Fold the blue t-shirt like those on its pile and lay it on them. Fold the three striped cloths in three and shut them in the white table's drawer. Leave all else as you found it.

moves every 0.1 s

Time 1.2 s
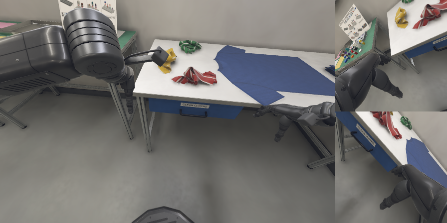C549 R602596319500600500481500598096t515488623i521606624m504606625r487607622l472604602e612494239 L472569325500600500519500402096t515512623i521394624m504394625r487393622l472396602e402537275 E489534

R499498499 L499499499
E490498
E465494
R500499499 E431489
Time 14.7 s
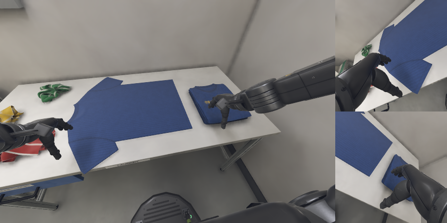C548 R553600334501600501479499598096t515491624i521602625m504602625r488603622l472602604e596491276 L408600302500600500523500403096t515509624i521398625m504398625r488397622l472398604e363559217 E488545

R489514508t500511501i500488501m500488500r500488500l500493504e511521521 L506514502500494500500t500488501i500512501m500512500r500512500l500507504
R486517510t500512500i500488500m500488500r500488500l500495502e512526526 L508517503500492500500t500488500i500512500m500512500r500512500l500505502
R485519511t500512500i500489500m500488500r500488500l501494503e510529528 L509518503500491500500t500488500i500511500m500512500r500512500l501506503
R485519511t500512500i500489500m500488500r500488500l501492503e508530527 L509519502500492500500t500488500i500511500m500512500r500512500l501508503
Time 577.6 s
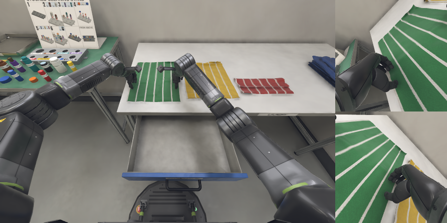C554 R511621390500600502491498600037t514519624i521570625m504571625r487571622l473575610e557590301 L448621390500600501492501400038t515481624i521428625m504429625r487429622l472424610e403568298 E500547

Ri500495500m499495500r500495500 Li500504500m500504500r500505500l500503500
Rt501504500i500495500m500495500r500495500l500497500 Li500504500m500504500r500505500l500503500
Rt501505500i500495500m500495500r500495500l499497500 Lt500496500i500504500m500504500r500505500l500504500
Ri500495500m500495500r500495500l499496500 Li500504500m500504500r500505500l500504500
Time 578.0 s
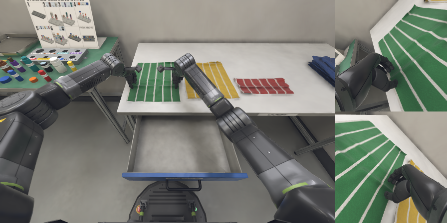C554 R511621390500600502491498600029t514520624i521564625m504564625r487565622l472571610e557590302 L448621390500600501492501400031t514479624i521433625m504434625r487436622l472429610e403568298 E500547

Rt501505500i500495500m500495500r500495500l500495500 Lt500496500i500504500m500504500r500505500l500505500
Rt501505500i500495500m500495500r500495500l500494500 Lt501496500i500504500m500504500r500505500l500505500
Rt501505500i500495500m500495500r500495500l500494500 Lt501495500i500504500m500504500r500505500l500506500
Rt501506500i500495500m500495500r500495500l500494499 Li500504500m500504500r500505500l500506500
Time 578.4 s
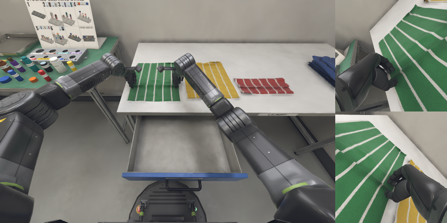C554 R511621390500600502491498600020t514523624i521557626m504558625r487558622l472564610e557590301 L448621390500600501492501400023t514476624i521438625m504439625r487442622l472436610e404568298 E500547

Rt501506500i500495500m500495500r500494500l500494499 Lt501495500i500504500m500504500r500505500l500506500
Rt501506500i500494500m500495500r500494500l500494500 Lt501495500i500504500m500504500r500505500l500506499
Rt501506500i500494500m500495500r500494500 Lt501495500i500504500m500504500r500506500l500506499
Rt501507500i500494499m500495500r500494500l500495500 Lt500495500i500504500m500504500r500506500l500506500
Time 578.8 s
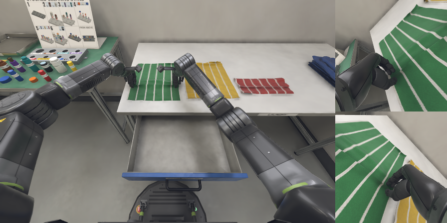C554 R511621390500600502491498600009t515528625i521551626m504552626r487551622l472557609e557590301 L448621390500600501492502400014t515472624i521443625m504444625r487449622l472443609e403568298 E500547

Rt500507500i500495499m500494500l500494500 Lt500494500i500505500m500504500r500505500
Rt500507500l500495500 Lt500494500i500505500m500504500l501505500
Rt500508500l500495500 L500504499t501493500i500505500m500505500l501505500
Rt501506499m500498499 Lt501493500i500505499m500505500
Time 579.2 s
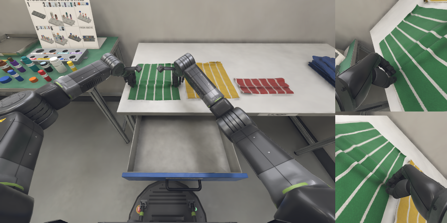C554 R510621390500600502491498600000t514532625i522548625m504548626r487548622l472551609e557590302 L448621390500600502492502400006t514469625i521448626m504448625r487453622l472449609e403568298 E500547

Rt501511497i499495498m501497498 Lt501492500i500506499m500505500
Rt501512496i499494497 Lt501495499i500503499m500503499
Rt501511497i499494498m500497499 Lt501491498i499503499
Lt502486496i499506498m500503498
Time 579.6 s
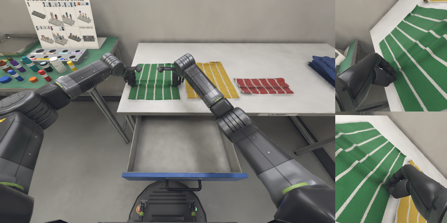C554 R511621390500600502491498600000t515535625i521548625m504547625r487547622l472549609e557590301 L448621390500600502492502400000t514466625i521451625m504451625r487453622l473451609e403568298 E500547

Lm500503499
hold
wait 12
R502500499 L500500499
R502495498 L500494498
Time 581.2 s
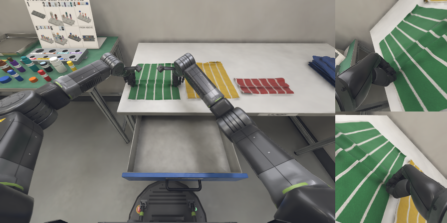C554 R511621390500600502491498600000t514535625i521548625m504546625r487547622l472549609e557590301 L448621389500600501492501400000t515465625i521452625m504451626r487453622l473451609e403568298 E500547

R502487497 L500486497e496491499
R501478496 L501477496e495487499
R501474495 L501474494
R501476495 L501476494
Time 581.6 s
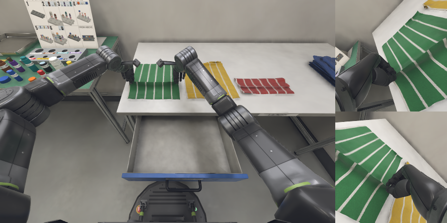C554 R511613388500600502491498600000t514535625i521548625m503546625r487547622l472549609e558588302 L448613388500600502492502400000t515465625i521452625m504451625r487453622l473451609e401564297 E500547

R501474494 L501474494
R501470492 L501470492
R501467488499499500500 L501466489
R501464486 L502463487499501500500
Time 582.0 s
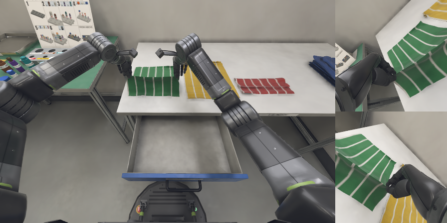C554 R511600384500600502490498600000t515535625i521548625m503546625r487547622l472549609e559585303 L448600384500600502492502400000t515465625i521452625m504452625r487453622l473451609e398559296 E500547

R502462486499499500500e504484506 L501463486
R501462486e504482507 L501462486499501500500
R501463486499499500500e507478508 L502463485e496481498
R502464485e513473508 L502464485499501501500
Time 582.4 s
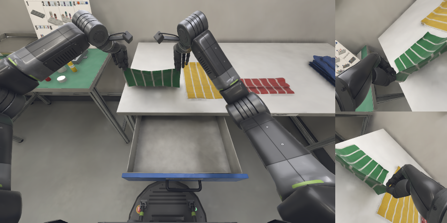C554 R511584379500600501489499599000t514535625i521548625m503546625r487547622l472549609e562577306 L448584378500600501490501400000t515465625i521452625m504452625r487453622l473451609e396552294 E500547

R505464482498499500500e518470506 L504464482498501501500
R507466479e518471504 L507466479498501500500
R508467478498499500500e514477503 L508467478498501500500
R508468478497499500500 L508467478498501500500
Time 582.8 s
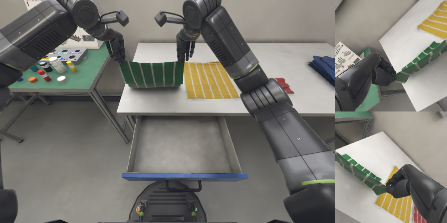C554 R514570370500600498488502599000t514535625i521548625m503546625r487547622l472549609e569566308 L450570370500600498489498401000t515465625i521452625m504452625r487453622l473451609e394545293 E500547

R508468479497498500500 L507467479498502500500
R507467479e507479501 L507467479498502500500
R508470477498499500500e515475499 L509471477497501500500
R511475476497499501500e521474497 L511475476497501500500
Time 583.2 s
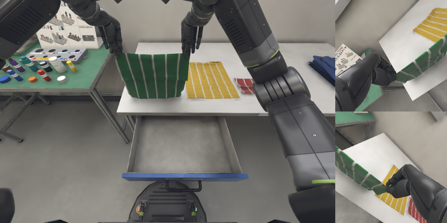C554 R517557361500600495486505599000t515535625i521548625m503546625r487547622l472549609e573557308 L454557361500600495487495401000t515465625i521452625m504452625r487453622l473451609e394539292 E500547

R515487475497499501500e526481494 L515486475
R518496473497499500500e532487490 L518496473497501500500
R519502472497499500500e533489488 L519502472497501500500
R519502472497499500500e533488486 L519503472497501500500
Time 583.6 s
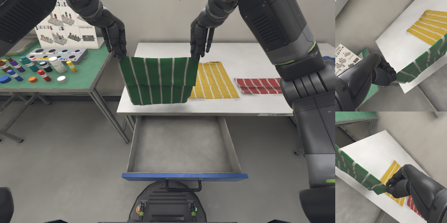C554 R524556350500600492485508598000t515535625i521548625m503546625r487547622l472549609e586551304 L461556349500600492485492401000t515465625i521452625m504452625r487453622l473451609e394536292 E500547

R519502472497499500500e533487484 L519502472497501500500
R519502472497499500500e533487482 L519501472497501500500
R519501472497499501500e530486481 L519502472497501500500
R519501472497500501500e528487480 L519502472497501500500
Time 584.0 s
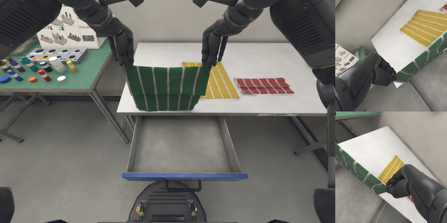C554 R532557338500599488483512598000t515535625i521548625m503546625r487547622l472549609e600545297 L469557338500599488484488402000t515465625i521452625m504452625r487453622l473451609e396535293 E500547

R519502472497500500500e527489479 L519502472497501500500
R518502472497499500500e525488478 L518502472497500500500
R518501473497499500500 L518502472497500500500
R517503473497499500500 L517503472497501500500
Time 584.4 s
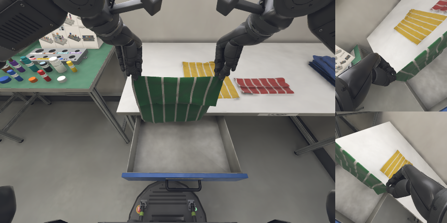C554 R540558326500599484483515597000t515535625i521548625m503546625r487547622l472549609e611541288 L476558326500599484484484403000t515465625i521452625m504452625r487453622l473451609e399534295 E500547

R513509475496499500500 L514508475497501499500
R509514478496499500500 L509514478497501499500
R506517481497499500500 L505518480497501500500
R505518481497499500500 L505519481496501500500
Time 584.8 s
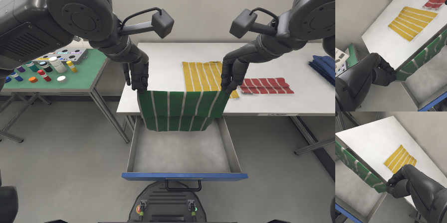C554 R544565317500598480481520596000t515535625i521548625m503546625r487547622l472549609e617544282 L480565317500598480482480404000t515465625i521452625m504452625r487453622l473451609e400535296 E500547

R505518480497499500500 L505518481496501500500
R506518480497499500500 L505518480497501500500
R505518480497499500500 L506518480497501499500e501504501
R505518481496499500500 L506518480497501499500e502506502
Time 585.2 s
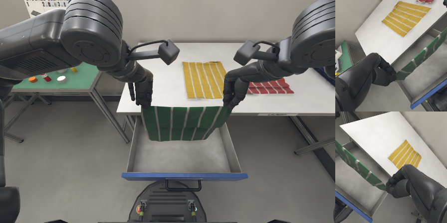C554 R546573309500597475480524595000t515535625i521548625m503546625r487547622l472549609e621548277 L483573308500597475481475405000t515465625i521452625m504452625r487453622l473451609e401538297 E500547

R505518481496499500500 L505518480497501500500e502507503
R505518481497499500500 L505518481497501500500
R504515484498500500500 L504515485
R503510488498500500500 L502511489498500500500
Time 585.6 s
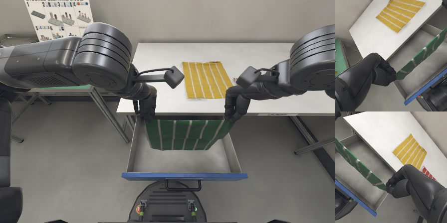C554 R548580302500596472479528594000t515535625i521548625m503546625r487547622l472549609e625551271 L485580302500596472480472406000t515465625i521452625m504452625r487453622l473451609e402541299 E500547

R501504494 L500505493
hold
R499499499
hold
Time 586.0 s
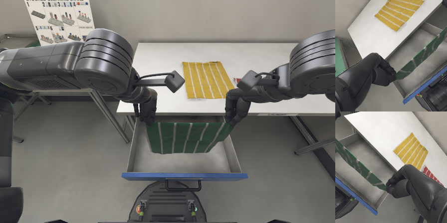C554 R549581301500596471479529593000t515535625i521548625m503546625r487547622l472549609e626552270 L485581300500596471480471406000t515465625i521452625m504452625r487453622l473451609e403542299 E500547

hold
hold
R498498499
L498500500
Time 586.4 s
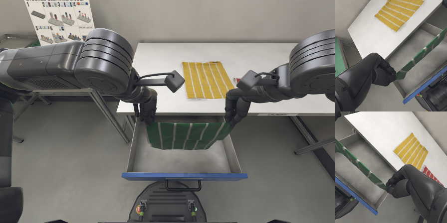C554 R548581301500596471479529593000t515535625i521548625m503546625r487547622l472549609e626551270 L485581301500596471480471406000t515465625i521452625m504452625r487453622l473451609e403542299 E500547

hold
hold
R499499499
hold
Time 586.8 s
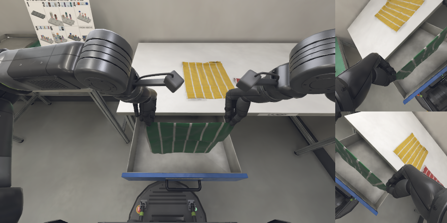C554 R548581301500596471479529593000t515535625i521548625m503546625r487547622l472549609e626551270 L485581301500596471480471406000t515465625i521452625m504452625r487453622l473451609e402542299 E500547

hold
hold
hold
hold
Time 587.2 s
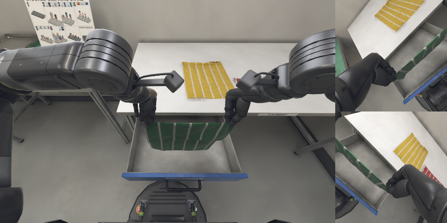C554 R548581301500596471479529593000t515535625i521548625m503546625r487547622l472549609e626551270 L485581301500596471480471406000t515465625i521452625m504452625r487453622l473451609e402542299 E500547

hold
hold
hold
hold
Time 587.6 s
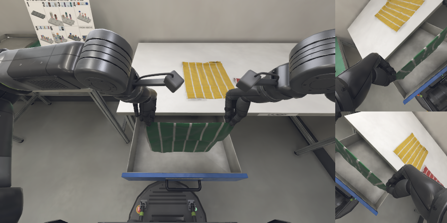C554 R548581301500596471479529593000t515535625i521548625m503546625r487547622l472549609e626551270 L485581301500596471480471406000t515465625i521452625m504452625r487453622l473451609e402542299 E500547

hold
hold
hold
hold
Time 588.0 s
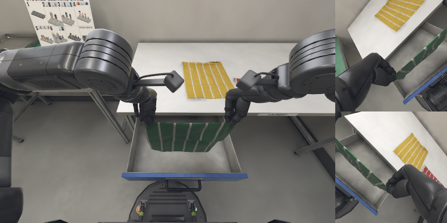C554 R548581301500596471479529593000t515535625i521548625m503546625r487547622l472549609e626551270 L485581301500596471480471406000t515465625i521452625m504452625r487453622l473451609e402542299 E500547

hold
hold
hold
hold
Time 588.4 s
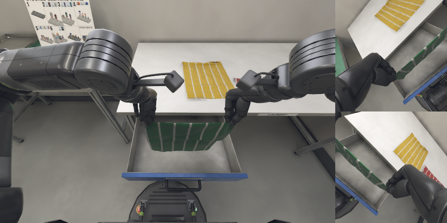C554 R548581301500596471479529593000t515535625i521548625m503546625r487547622l472549609e626551270 L485581301500596471480471406000t515465625i521452625m504452625r487453622l473451609e402542299 E500547

hold
R499502498 L499502497
R499506496 L499506496
R499511494 L499511494
R499514493 L499514493
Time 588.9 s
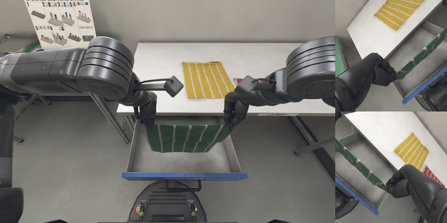C554 R548584300500596471479529593000t515535625i521548625m504546625r487547622l472549609e626553269 L485584300500596471480471406000t515465625i521452625m504452625r487453622l473451609e402544299 E500547

R500515495 L499515495
R500514498501500500500 L500514498501500500500
R499514503502501500500 L500514503502500500500
R499513507503501500500 L499514507502499500500
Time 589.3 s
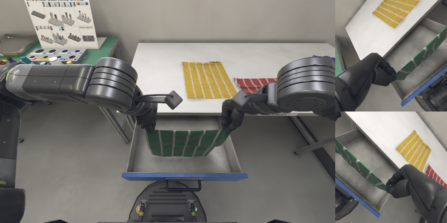C554 R548591299500596472479528594000t515535625i521548625m504546625r487547622l472549609e627555267 L485591299500596472480472406000t515465625i521452625m504452625r487453622l473451609e402548299 E500547

R499514510503501500500 L499514510503498500500
R499514511503501500500e499503500 L499514511504499500500
R499514512504501499500 L499514512504499500500
R500514513505502499500 L499514513504498500500
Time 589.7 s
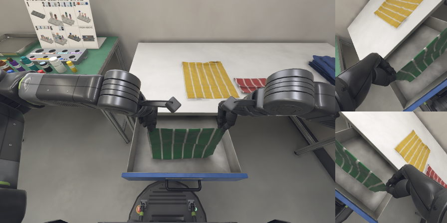C554 R548597304500597476481523595000t515535625i521548625m503546625r487547622l472549609e627557267 L485597304500597476482477404000t515465625i521452625m504452625r487453622l473451609e401552299 E500547

R500514513505502500500 L499515513505498500500
R499515513505502500500 L499515513505499500500
R499515513505501500500 L500514513505499500500
R499515514505501500500 L499515514505498500500
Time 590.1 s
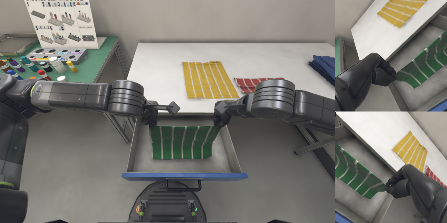C554 R548603310500598482483518597000t515535625i521548625m503546625r487547622l472549609e626561268 L485603310500598482484482403000t515465625i521452625m504452625r487453622l473451609e401556299 E500547

R500514513505502500500 L499515513505498500500
R500514513505502500500 L499515513504499500500
R499515513505502500500 L500514513505499500500e501505500
R499515513505501499500 L500515513505498500500
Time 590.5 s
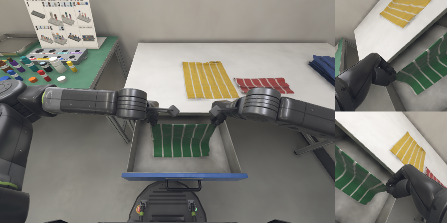C554 R548611317499599489486510598000t515535625i521548625m503546625r487547622l472549609e626564268 L485611317500599489486489402000t515465625i521452625m504452625r487453622l473451609e402560298 E500547

R499514514505501500500 L500515514505498500500
R499515513504502500500 L499515513505499500500
R500515513504502500500 L499515513505499500500
R500514513505501500500 L499514513505498500500
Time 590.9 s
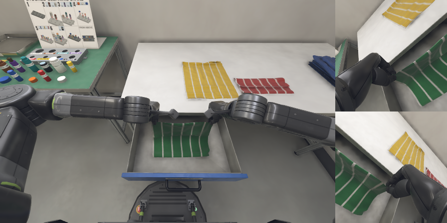C554 R548618324500600495488505599000t515535625i521548625m503546625r487547622l472549609e624568269 L485618323500600496488496401000t515465625i521452625m504452625r487453622l473451609e402563298 E500547

R499511511504501500500 L499512511
R499508507503501499500 L499508507503499500500
L499503503
R499500500501500500500
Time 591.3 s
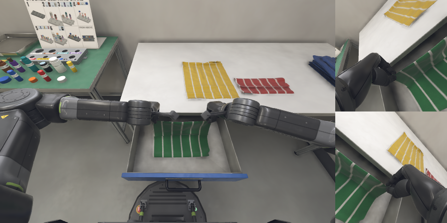C554 R548622327500600500489500599000t514535625i521548625m503546625r487547622l472549609e623571270 L485622327500600500490500400000t515465625i521452625m504452625r487453622l473451609e403566298 E500547

L500499499
R500499499
hold
hold
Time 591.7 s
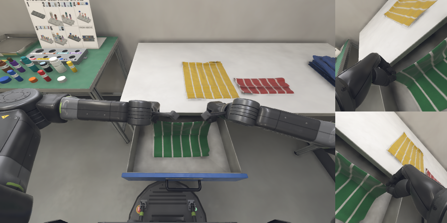C554 R548622328500600500489500599000t514535625i521548625m503546625r487547622l472549609e623571270 L485622327500600500490500400000t515465625i521452625m504452625r487453622l473451609e403566298 E500547

L499499499
hold
hold
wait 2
R499500497 L499501497
